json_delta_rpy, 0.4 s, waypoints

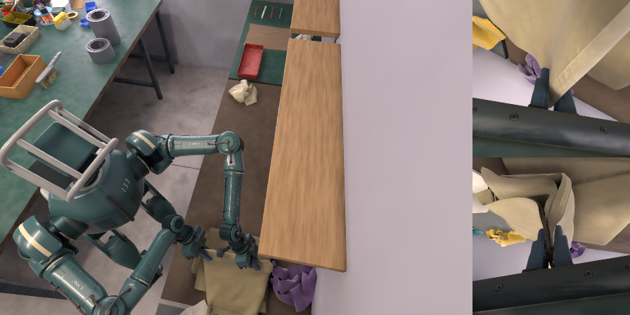R 435 86 884, 66 5 -75, -43 84 -33, 9. L 599 170 889, 60 -1 -80, -43 84 -33, 8. Base. Camera 640 -11 1929, -32 42 -85, 79 61 0

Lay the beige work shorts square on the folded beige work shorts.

{"right": {"position": {"x": -21.2, "y": 46.5, "z": -41.9}, "rotation": {"roll": -14.3, "pitch": -7.2, "yaw": 0.9}, "grip": 0.07}, "left": {"position": {"x": -21.4, "y": 44.6, "z": -41.5}, "rotation": {"roll": -13.8, "pitch": -7.0, "yaw": 0.9}, "grip": 0.05}, "base": {"forward": -0.1, "left": 0.2, "turn_left": 0.0}}
